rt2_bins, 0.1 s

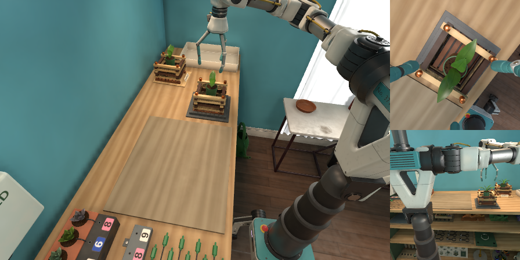R 453 -492 254, 1 0 -100, -100 1 -1, 115, tips 0 -64 200, 55 32 199, -56 32 200. Base. Camera 461 407 721, 5 -70 -71, -99 -10 3

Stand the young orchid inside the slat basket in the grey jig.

0 128 128 128 128 128 128 87 128 128 128 128 128 128 128 128 128 128 128 128
